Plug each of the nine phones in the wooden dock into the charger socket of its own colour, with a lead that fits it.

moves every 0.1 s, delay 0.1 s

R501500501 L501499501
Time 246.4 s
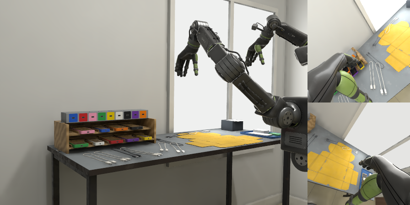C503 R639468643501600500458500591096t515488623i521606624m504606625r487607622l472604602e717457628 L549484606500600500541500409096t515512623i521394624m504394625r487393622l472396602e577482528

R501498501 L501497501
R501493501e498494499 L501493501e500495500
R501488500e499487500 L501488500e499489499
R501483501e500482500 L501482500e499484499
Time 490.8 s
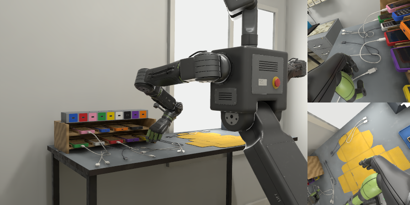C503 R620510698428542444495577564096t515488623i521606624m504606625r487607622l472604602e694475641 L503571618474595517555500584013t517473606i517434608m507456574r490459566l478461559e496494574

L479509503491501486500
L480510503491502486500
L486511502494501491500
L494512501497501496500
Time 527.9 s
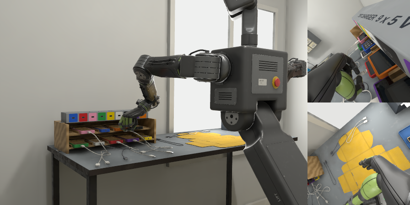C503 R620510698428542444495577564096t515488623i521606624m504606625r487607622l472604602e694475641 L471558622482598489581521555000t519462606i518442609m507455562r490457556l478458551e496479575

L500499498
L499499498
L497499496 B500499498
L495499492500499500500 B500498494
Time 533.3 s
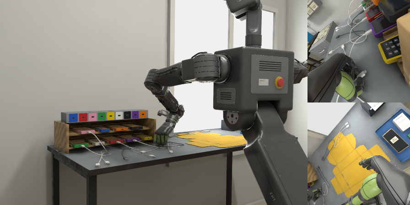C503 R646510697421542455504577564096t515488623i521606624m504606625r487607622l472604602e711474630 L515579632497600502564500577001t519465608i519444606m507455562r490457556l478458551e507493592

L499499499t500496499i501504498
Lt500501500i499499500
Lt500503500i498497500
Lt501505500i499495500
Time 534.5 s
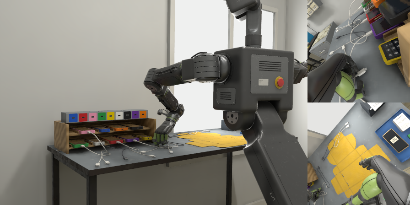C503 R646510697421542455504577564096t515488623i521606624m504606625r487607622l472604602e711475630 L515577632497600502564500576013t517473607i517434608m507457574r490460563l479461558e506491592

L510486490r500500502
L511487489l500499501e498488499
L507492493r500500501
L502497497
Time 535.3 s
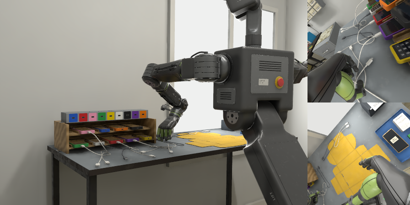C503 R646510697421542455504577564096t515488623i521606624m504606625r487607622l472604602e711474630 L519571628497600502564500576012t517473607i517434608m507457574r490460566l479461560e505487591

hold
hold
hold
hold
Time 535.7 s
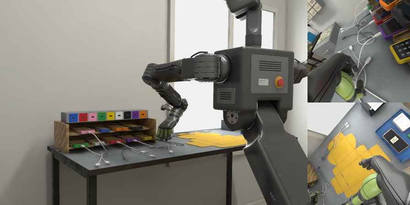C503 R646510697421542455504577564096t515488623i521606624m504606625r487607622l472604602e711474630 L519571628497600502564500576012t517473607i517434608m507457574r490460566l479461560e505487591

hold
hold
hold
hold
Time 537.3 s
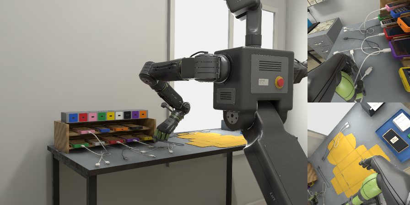C503 R646510697421542455504577564096t515488623i521606624m504606625r487607622l472604602e711474630 L511571623470593519554500584012t517473607i517434608m507457574r490460566l479461560e501485589

L495500495504498506500
L496500496
hold
hold
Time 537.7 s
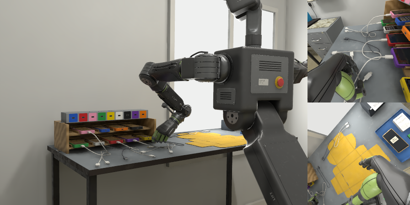C503 R646510697421542455504577564096t515488623i521606624m504606625r487607622l472604602e711474630 L508571621461589523551500586012t517473607i517434608m507457574r490460566l479461560e501486589

hold
L496501501497499495500
L493504502494499490500
L490506502493499488500
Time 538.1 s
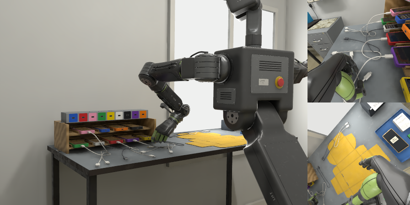C503 R646510697421542455504577564096t515488623i521606624m504606625r487607622l472604602e711474630 L507572621468593518550500587012t517473607i517434608m507457574r490460566l479461560e500486587

L490507503493499487500
L491508503494498488500
L493509502494499490500
L496509501497500494500
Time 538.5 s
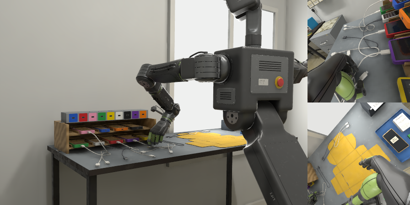C503 R646510697421542455504577564096t515488623i521606624m504606625r487607622l472604602e711474630 L504576623484598508548500588012t517473607i517434608m507457574r490460566l479461560e498489585

L498508500499500498500
L499508499
L500506498
L500504499
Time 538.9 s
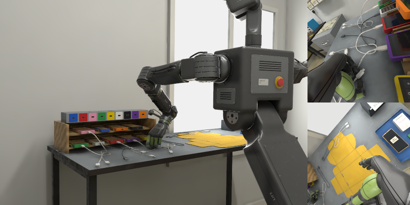C503 R646510697421542455504577564096t515488623i521606624m504606625r487607622l472604602e711474630 L504579623486599507548501588012t517473607i518435607m507457574r490460566l479461560e499491586

Li500499501
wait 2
L500502499i499499502
L500501499t500495500i500503502
hold
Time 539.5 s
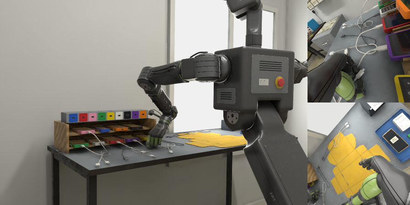C503 R646510697421542455504577564096t515488623i521606624m504606625r487607622l472604602e711474630 L504579623486599507548501588012t517472607i518434607m507457574r490460566l479461560e499491586

Li500504501
Li500499500
Lt500499500
Lt500499500
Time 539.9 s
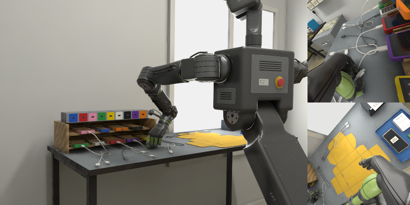C503 R646510697421542455504577564096t515488623i521606624m504606625r487607622l472604602e711474630 L503579623486599507548501588006t517467606i518436607m507457574r490460566l479461560e499491586

Lt501498500
Lt500498500
Lt500498500i500499501
hold
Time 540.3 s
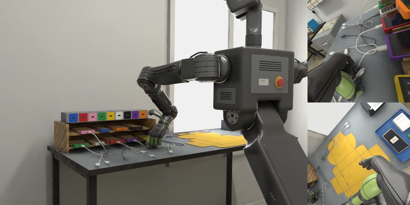C503 R646510697421542455504577564096t515488623i521606624m504606625r487607622l472604602e711474630 L504579623486599507548501588005t518465606i518434607m507457574r490460566l479461560e499491586

Lt500499500
Lt500502500
Lt500501499i500502500
Lt500499500i500503501
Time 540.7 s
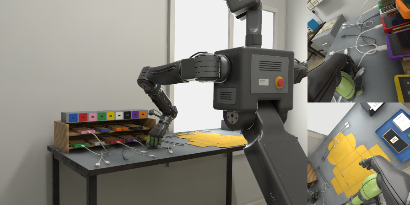C503 R646510697421542455504577564096t515488623i521606624m504606625r487607622l472604602e711474630 L504579623486599507548501588005t517465607i518434607m507457574r490460566l479461560e499491586

Li500504501
L500501499i499499501
hold
Li500498501
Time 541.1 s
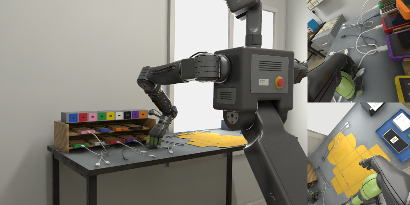C503 R646510697421542455504577564096t515488623i521606624m504606625r487607622l472604602e711474630 L503579623486599507548501588003t517464607i518435607m507457574r490460566l479461560e499491586

Lt500499500
Lt500502499i500501500
Lt501498497i501505499m500500498r500500498l500500498
Lt500499500i500504501m499500500r500500501l500501500
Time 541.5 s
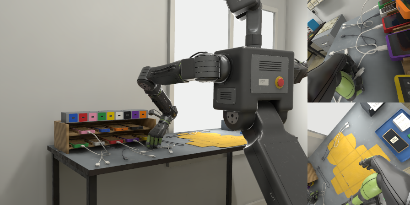C503 R646510697421542455504577564096t515488623i521606624m504606625r487607622l472604602e711474630 L504579623486599507548501588004t518464605i518435606m507457574r490460565l479461559e499491586

Li500499501r500500501
Lt500502501i500500501m500500501r500500501
Lt501497498i501504499m500500498r500500498l501499498
Lt501493495i501509497m500500497r500500497
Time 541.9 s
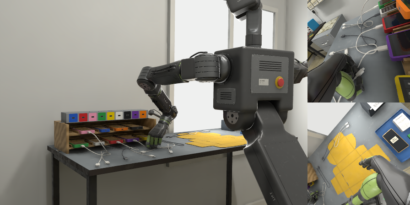C503 R646510697421542455504577564096t515488623i521606624m504606625r487607622l472604602e711474630 L504579623486599507548501588003t518464606i518435607m506457573r490460566l479461559e499491586

Lt501492495i501510496m500500497r500500497l501499497
L500497500m500500497r500500497l501500497
L501493500m500500497r500500497
L500489499i501507498m500500497r500500497l500500498
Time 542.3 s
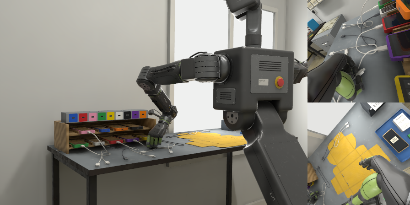C503 R646510697421542455504577564096t515488623i521606624m504606625r487607622l472604602e711474630 L504579623486599507548500588000t518461604i518439605m506457569r490460562l479460556e499491586

L499487498t500494497i501507497m500500497r500500497l500500498
L499485498t500493497i501508497m500500497l500500498
L499484499m500500497r500499497l500499498
L500489499
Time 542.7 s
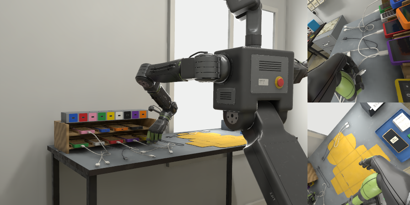C503 R646510697421542455504577564096t515488623i521606624m504606625r487607622l472604602e711474630 L504573623486599508548500588000t518460604i518439607m506457566r490460559l479460553e497488585

Lm500499498l500499499
hold
Lm500499499r499499499l500499499
hold
L501501499501496502500
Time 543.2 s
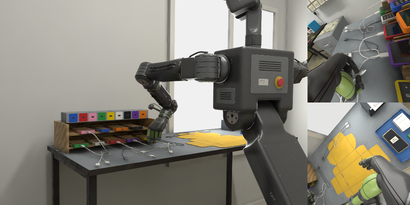C503 R646510697421542455504577564096t515488623i521606624m504606625r487607622l472604602e711474630 L504571623486599507548500588000t518460604i518439607m506455563r490458557l478459551e497486584

L502504498502493503500r500499499
L501508498502493503500
L501511498502495502500
L500511499
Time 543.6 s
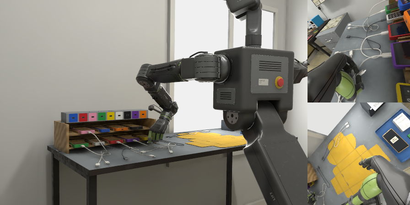C503 R646510697421542455504577564096t515488623i521606624m504606625r487607622l472604602e711474630 L504574623482598508540500592000t518460604i518439607m506455563r490458556l478458551e498488585

L500509499
L500507498t501492496i502509495r500499500
L500506499
hold
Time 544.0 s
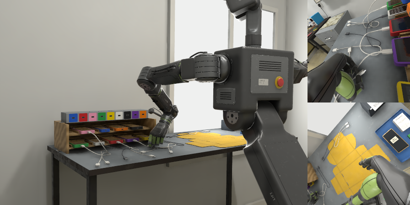C503 R646510697421542455504577564096t515488623i521606624m504606625r487607622l472604602e711474630 L504578623481598508539500592000t518460604i518439607m506455563r490457556l478458551e499491586

hold
L499500498500500500500
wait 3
Lt500494497i501508496
Lt499501500i500503498m500501504r500502504l501502502
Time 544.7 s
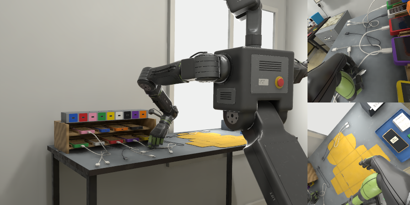C503 R646510697421542455504577564096t515488623i521606624m504606625r487607622l472604602e711474630 L504579623481598508539500592000t519460604i518439607m506455563r490457556l478458551e499492586

Lt499509503i499497500m500500506r500504506l500501505
L500500499t499512503i499495501m500502508r500502505l500502505
Lt499511502i499494501
Lt500505500i499495501m500501504r500500502l500500502
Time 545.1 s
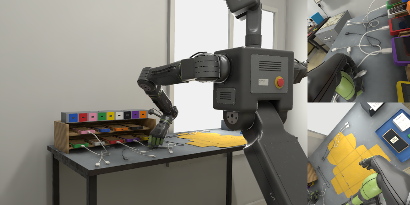C503 R646510697421542455504577564096t515488623i521606624m504606625r487607622l472604602e711474630 L504579623481598508539500592008t517470607i518436607m506457570r490460562l478460556e499492586

Lm500499503r500500502l501500502
Lr500500502
L500497499r500500502l500500502
L500493499r500500502l500500502
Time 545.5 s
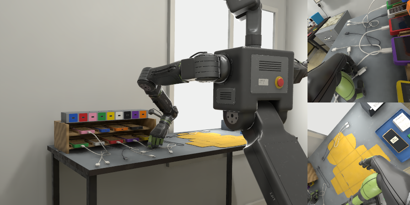C503 R646510697421542455504577564096t515488623i521606624m504606625r487607622l472604602e711474630 L504579623481598508539500592013t517472606i517432608m506457574r490460564l479461558e499492586

L502489498i500501500
L505487496
L509486495i500502500
L513486493
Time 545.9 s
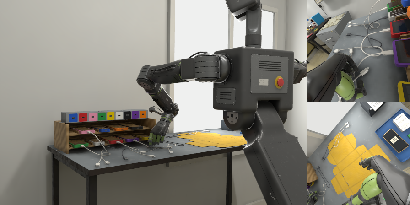C503 R646510697421542455504577564096t515488623i521606624m504606625r487607622l472604602e711474630 L506575622481598508539500592013t518473606i517433608m506457574r490460566l478461560e498489586

L511489494
L505495496
hold
hold
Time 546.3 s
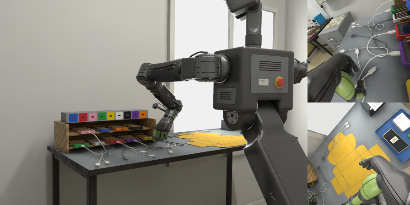C503 R646510697421542455504577564096t515488623i521606624m504606625r487607622l472604602e711474630 L510571620481598508539500592013t518473606i517434608m506457574r490460566l478461560e498487585

hold
hold
L492503500501504503500
L483507501503507505500
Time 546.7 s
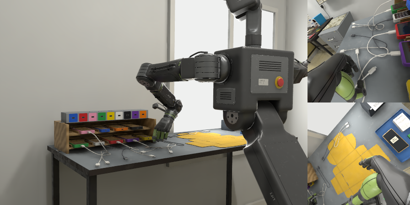C503 R646510697421542455504577564096t515488623i521606624m504606625r487607622l472604602e711474630 L509571620481598509540500592012t518473606i517434608m506457574r490460566l478461560e498487585

L480510501503509506500
L482512501503509506500
L489512500
L495510499501502501500
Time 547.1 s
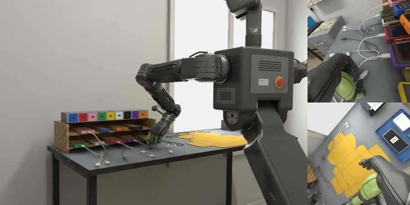C503 R646510697421542455504577564096t515488623i521606624m504606625r487607622l472604602e711474630 L502576622474596515550500586012t518473606i517434608m506457574r490460566l478461560e498488585

L498508500
L499506499
L500504498
hold
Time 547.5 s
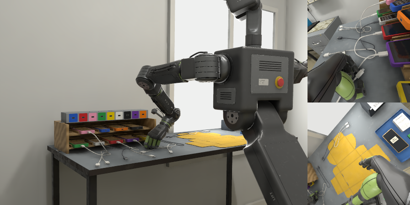C503 R646510697421542455504577564096t515488623i521606624m504606625r487607622l472604602e711474630 L500579622473595516552500586012t518473606i517434607m506457574r490460566l478461560e498490585

hold
hold
L500502499
L500501499t500496500i500503502
Li500504501
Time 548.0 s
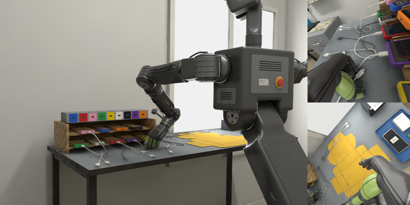C503 R646510697421542455504577564096t515488623i521606624m504606625r487607622l472604602e711474630 L500579622473595516552501585012t518472606i518435607m506457574r490460566l478461560e498490585

Lt500496500
Lt500497500i500499500
hold
Lt500498500
Lt500502499i500501500
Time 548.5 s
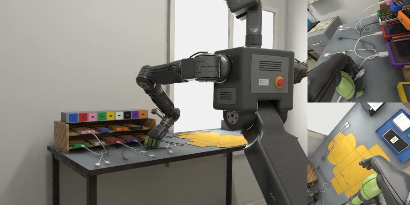C503 R646510697421542455504577564096t515488623i521606624m504606625r487607622l472604602e711474630 L500579621473595516552500586007t518467607i518435607m506457574r490460566l478461560e498490585

Lt500499498i500505499m500500498r500500498l501500498
Lt500498500i500504501m500500501r500500501l501500500
Li500499501m500500501r500500501
Lt500498501r500500501l500500501
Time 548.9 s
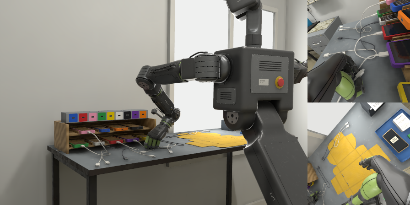C503 R646510697421542455504577564096t515488623i521606624m504606625r487607622l472604602e711474630 L500579621473595516552501586005t518466606i518436607m506457574r490460566l479461559e498490585

hold
Lt500499500
L500501499
Lt500499498i500503499m500500499r500500499l500500499
Lt500499500i500504501r500499500l500501500
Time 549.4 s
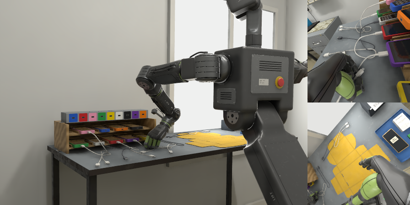C503 R646510697421542455504577564096t515488623i521606624m504606625r487607622l472604602e711474630 L500579622473595516552500586004t518464606i518434607m506457574r490460566l479461560e498490585

hold
Li500499501m500500501r500500501
Lt500499499i500502499m500499500r500500499l500499499
Lt501495496i501507497m500500497r500500497l501499498
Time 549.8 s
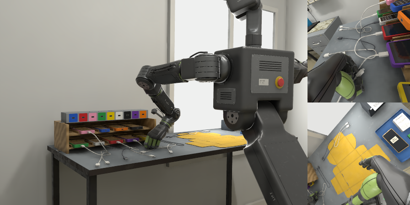C503 R646510697421542455504576564096t515488623i521606624m504606625r487607622l472604602e711474630 L500579621473595516552500586003t518464606i518436607m506457574r490459566l479462560e498490585

Lt501492495i502510496l501500497
L501497499m500500497r500500497l501500497
L501493499m500500497r500500497
L500489499t501494497i501507497m500500497r500500497l501500497
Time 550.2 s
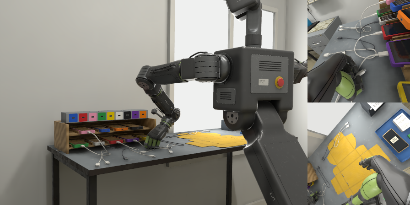C503 R646510697421542455504577564096t515488623i521606624m504606625r487607622l472604602e711474630 L500579622474595516552500585000t518461604i519438606m506456571r490459563l479461557e498490585

L499487499i501508497m500500497r500500497l500500498
L499484499t501494497m500500497r500500497l500500498
L500484499i501509496m500500497l500499498e500488501
L500490499t501493497m500500497r500499497
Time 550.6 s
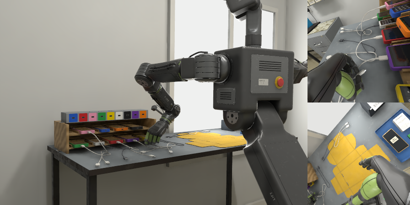C503 R646510697421542455504577564096t515488623i521606624m504606625r487607622l472604602e711474630 L501574622474595516552500585000t518461604i518439607m506456567r490460559l479461554e497487584

L500496499
Lm500499498l500499499
hold
L501498498r499499499l500499499
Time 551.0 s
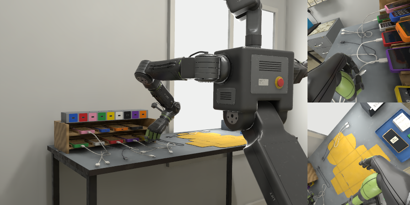C503 R646510697421542455504577564096t515488623i521606624m504606625r487607622l472604602e711475630 L501571622474595516552500586000t518461604i518439607m506455563r491459557l479459552e497484584

L506493496500499500500
L512489495500497500500
L516491495500491500500
L517497497500483500500
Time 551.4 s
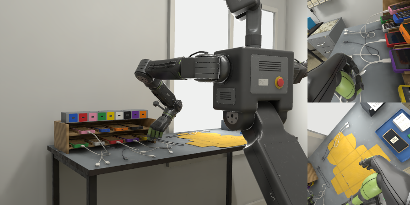C503 R646510697421542455504577564096t515488623i521606624m504606625r487607622l472604602e711475630 L504568621473595515548500587000t518461604i518439607m506455563r490458556l478459551e497483584

L519500497500477499500
L521501498501473499500
L523501498501470500500
L523501497501470500500
